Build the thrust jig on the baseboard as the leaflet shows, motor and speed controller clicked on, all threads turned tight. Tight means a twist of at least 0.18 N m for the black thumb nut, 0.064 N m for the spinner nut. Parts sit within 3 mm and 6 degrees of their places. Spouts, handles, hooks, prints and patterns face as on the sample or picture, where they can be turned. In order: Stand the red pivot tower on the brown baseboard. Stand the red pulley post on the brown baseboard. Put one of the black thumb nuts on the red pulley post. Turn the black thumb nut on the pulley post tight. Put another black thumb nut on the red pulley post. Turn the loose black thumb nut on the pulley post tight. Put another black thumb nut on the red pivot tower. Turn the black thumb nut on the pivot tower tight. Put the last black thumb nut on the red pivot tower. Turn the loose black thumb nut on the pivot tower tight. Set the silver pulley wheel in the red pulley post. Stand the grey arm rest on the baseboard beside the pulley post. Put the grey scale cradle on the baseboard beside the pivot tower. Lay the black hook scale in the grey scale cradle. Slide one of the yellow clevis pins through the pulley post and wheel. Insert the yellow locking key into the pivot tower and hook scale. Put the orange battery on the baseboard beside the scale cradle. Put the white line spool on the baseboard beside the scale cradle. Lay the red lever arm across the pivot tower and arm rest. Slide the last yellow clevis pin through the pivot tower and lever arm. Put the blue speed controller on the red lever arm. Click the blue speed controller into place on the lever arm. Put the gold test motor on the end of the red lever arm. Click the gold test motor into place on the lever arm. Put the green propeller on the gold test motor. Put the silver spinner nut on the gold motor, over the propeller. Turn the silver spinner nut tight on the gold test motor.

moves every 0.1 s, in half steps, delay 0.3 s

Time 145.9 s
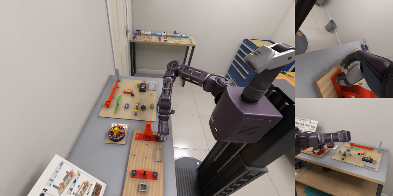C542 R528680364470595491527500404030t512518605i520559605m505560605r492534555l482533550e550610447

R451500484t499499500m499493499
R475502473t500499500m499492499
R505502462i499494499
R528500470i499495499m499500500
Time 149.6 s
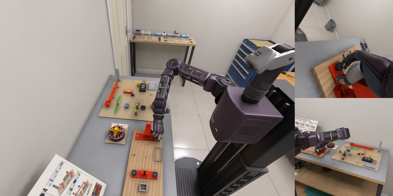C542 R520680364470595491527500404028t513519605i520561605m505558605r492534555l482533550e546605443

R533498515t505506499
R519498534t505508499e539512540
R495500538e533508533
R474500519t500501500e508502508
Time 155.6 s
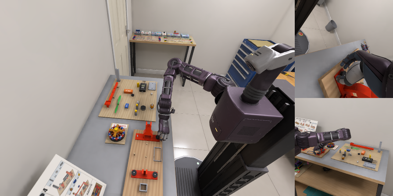C542 R528680367470595491527500404027t513520604i520559605m505560605r492534555l482533550e550606448

R474502471m499492499
R505502462m500497499
R526500473i499496500
R533498492i500499500m500501500
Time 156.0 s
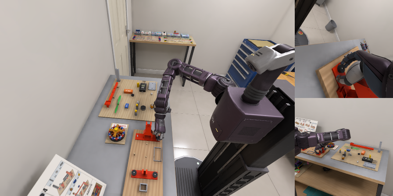C542 R522680366471595491528500404031t513520604i521564606m505562606r492534555l482533550e548607446

R536498503
R537498507t504505500e515498517
R527498524t505507500e525496527
R508498539t504508499e538504538
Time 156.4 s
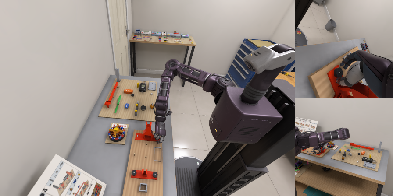C542 R524681362470595491527500404032t509515605i520559605m505559605r492534555l482533550e546607443

R483500531t501502500
R467500506t499499500
R454502489
R450502482m499494499
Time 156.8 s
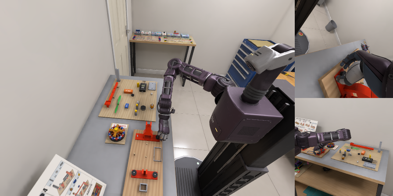C542 R528680367470595491527500404027t513520604i520559605m505559605r492534555l482533550e551607448

R472502472m499492499
R503500462
R526500471i499496499m500499500e486492487
R534498489i500499500m500501500e500494500
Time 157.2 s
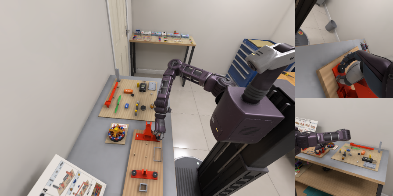C542 R522680366471595491528500404031t513519604i522564606m506562605r492534555l482533550e549608446

R536500503
R537498507t504505499
R527498526t507508499
R508498541t505508499
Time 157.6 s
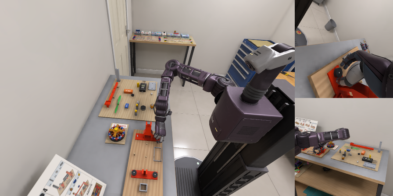C542 R524681362470595492527500404032t509515605i520559605m505559605r492534555l482533550e546607443

R483500529t501503500
R466500504t499499501
R454500489
R451502484
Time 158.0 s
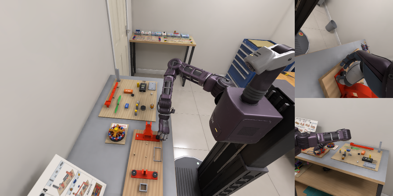C542 R528680367470595491527500404027t514520604i520559605m505559605r492534555l482533550e551606448

R474502471m498492499
R503502462i497496500m499493499
R524500473i498496500m500499500
R531498492i499499500
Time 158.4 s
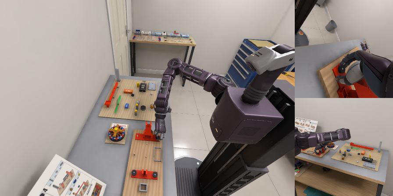C542 R522680367471595491528500404032t513519605i522564606m506563606r492534555l482533550e548606446

R533498502
R532498504t504506499i501500500m500501500e519516518
R510500508t504508499m500501500e514510515
R486500512t503508499e506496507
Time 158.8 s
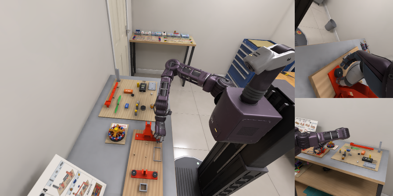C542 R524681363470595491527500404032t510514605i519559606m505558605r492534555l482533550e546606443

R480500509501490496500t501504499e495488495
R486500503502480493500
R496500499504474491500t499499500
R500500498504472491500t498498501
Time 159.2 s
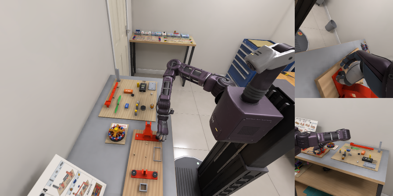C542 R526680365470595491527500404027t514520604i520559606m505560605r492534555l482533550e548607445

R500498498504472491500t498497501
R499498496504474493500
R500500498505484495500
hold
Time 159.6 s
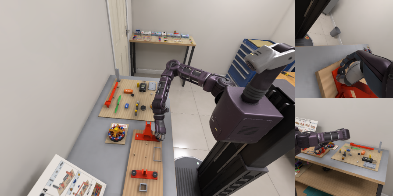C542 R524681365477597489542500409026t514520604i520559606m505560605r492534555l482533550e547608444

R501500498500498500500
hold
hold
hold
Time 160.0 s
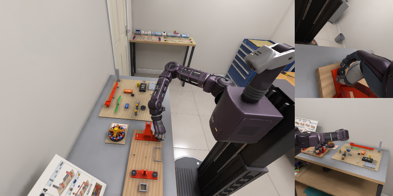C542 R524681365482598489552500415028t512519605i520559606m505560605r492534555l482533550e545610442

R498500499t500506500i500494500m500495500
R496502499502502500500
Rt500506500i500493500m500495500
R500502498500504500500t500502499i499498499m500499499
R500500498500516500500t501511497i499494498m500495498r500500499
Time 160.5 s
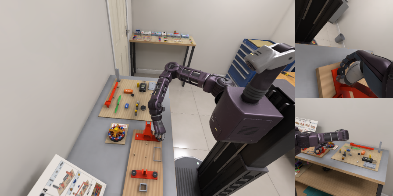C542 R524681365482598489553500415023t512521605i520556606m505557605r492534555l482533550e545610442

R500500498500532500500t502521493i498490496m500491496r500500497l501500498e503478505
R500500498500540500500t503526490i498487495m500488495
R500500498500544500500
R499500496500544500500t505524491m499488495r500500498l500500498e503478503
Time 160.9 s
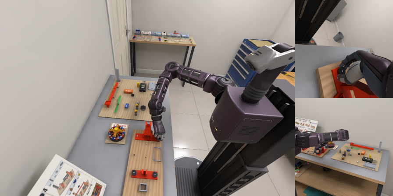C542 R524681365482598490546500411019t512523604i520554606m505556605r492534555l482533549e545610442

R499500496500542500500t506523491r500500498e509504512
R499500496500544500500t507524491i497488496r500500498l500500498
R499500496500544502500
R497500497500544502500t509524490r500500498l501501498e524550523
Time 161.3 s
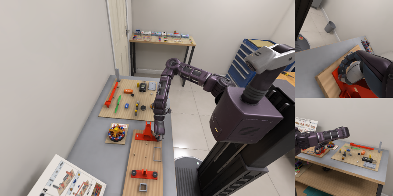C542 R524681365480598496519500402018t509524604i521553605m506556605r492534552l482533547e545604442

R497498497500546500500
R496498499500546500500
R496498499500544502500t511524490r500501499l500501499
R496498499500530502500
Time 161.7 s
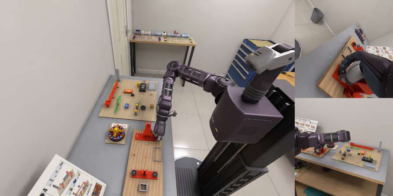C542 R524681365480598502491500400017t508524604i521552605m505556605r492534549l482534545e549610446

hold
hold
Rt506523491m499487494r500501499l500500499
hold
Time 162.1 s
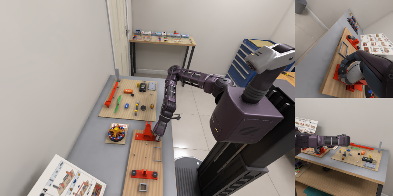C542 R524681365481598506468499405017t512525604i521552605m505556605r492534548l482535544e552619447

Rt502512497i498494499m500493498
Rt499500500i500500501m501500500r500499501l500500501
Rt500498500i500502500m500502500
Rt500496500i500504500m500504500
Rt500493500i500508499m499507500r500500502l500500501
Rt499492500i499508499m500506500r500500503l501498502
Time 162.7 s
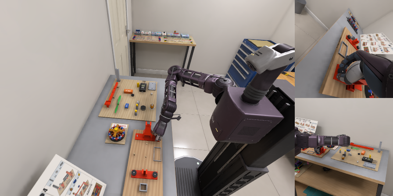C542 R524681365481598506467499406019t514523604i521553606m506557605r492535548l482535543e552619447

Rt499495500m500502500l500499502
Rt499498500i499502500m500499500l501498503
Rt499500500r500500502
Rl500499502
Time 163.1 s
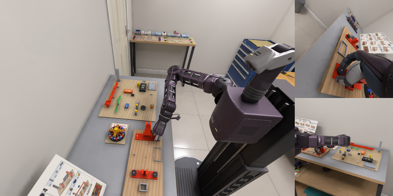C542 R523681365480598506467500406034t514516604i521562605m506564605r492534550l482534545e552619447

hold
Rr499500502l500500502
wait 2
Rr500500501l500501501
R501502498r500500501l500501501
hold
Rl500500501
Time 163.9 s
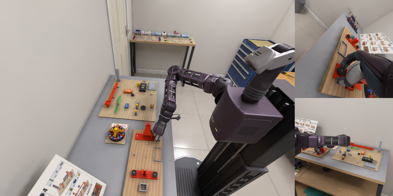C542 R523681365480598506467500406035t513516604i520563605m505563605r491534554l482532549e552619447

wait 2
Rt500502500m500499500
Rt500507499i500498500m500497499r500500499l500500499
Rt501511499i499495500m500495499r500500497l501500498
Rt501511498i499494499m500494498
Rt501509498i499495499m500495499l501500498
Rt499495501i501501501m500502501r500500502l500500501
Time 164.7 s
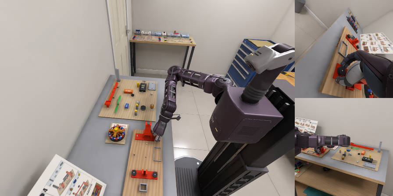C542 R524681365480598506467500406032t513518604i520562605m505562605r491534555l482533550e552619447

R500500498500494500500t499494501i501502501r500500502l500500502
R501500498501480504500t499493501i501502501m500502501
R501500498501470506500t500497500i500501500r500500501l500500502
R502500500503464505500t500500501
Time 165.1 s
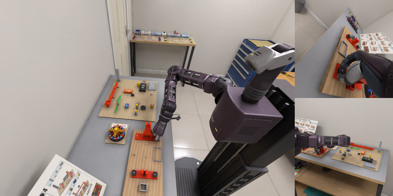C542 R524681365480598507467500406022t513523603i519558605m506558604r491534553l483533548e552619447

R502500500503464505500t500501500l500501500
R504500499501464506500l500500499
R504500499499464504500
R502502500499464504500
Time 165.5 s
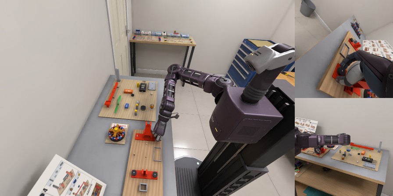C542 R524681365476597504483500401030t512518604i520560605m506560605r492534555l482533551e551616447

R500502500500464506500e484464487
R502500500500464506500e489480490
R498500492501472506500e491498490
R490500476500484502500e486512485
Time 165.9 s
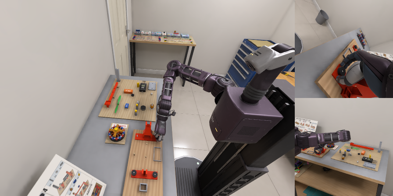C542 R524681365473596497508499400029t512519604i520560605m506560605r492534555l482533550e549608446

R491500473e486512485
R507500488e497506495
R525500500t500505500
R536500503
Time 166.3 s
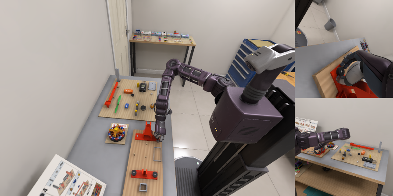C542 R523681364471595492526500404029t512518604i520559605m506560605r492534555l482533550e546607443

R533500515t503508500
R521498536t505510499
R497498538t504509499
R475500517t501501500
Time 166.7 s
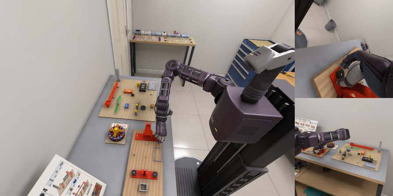C542 R525681363471595492527500404035t508513605i520560605m506560605r492534555l482533550e547608444

R457500494t500498500m500499500
R447500486t499497500m499495499
R462500479m498492498e478498479
R487502464i498496499m499493498e469490469
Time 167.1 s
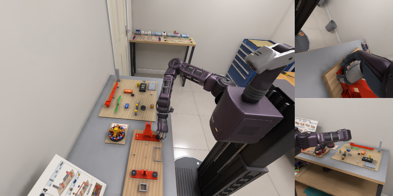C542 R526681369471595491527499404027t514523604i520560605m507564606r492534555l482533550e551607448

R516502465i498494499m500499500e478490477
R530500480500500502500m500501501e495494495
R535500499i500500501e509498512
R538498505
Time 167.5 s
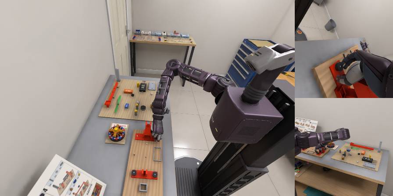C542 R520681364471595492527500404027t513520604i520560605m505558605r492534555l482533550e546606443

R535498516t507504500e523506525
R521498536t507507500e538514538
R497500538t504507500
R473500517t500502500
